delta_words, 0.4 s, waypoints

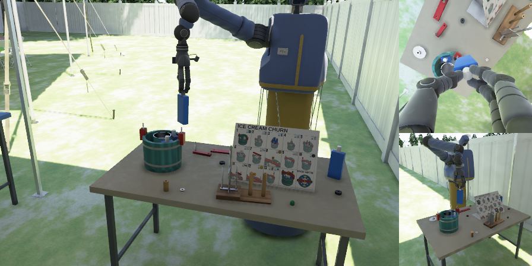R -78 370 1633, 1 100 -3, 26 -3 -96, 8, tips 0 -15 176, 15 17 178, -15 14 177. Base. Camera 822, 0 35 94, 100 -1 0

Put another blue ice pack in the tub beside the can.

R left 145 down 25 away 29 cw 3 close 8t500516493i500485494m500489496 B500500500
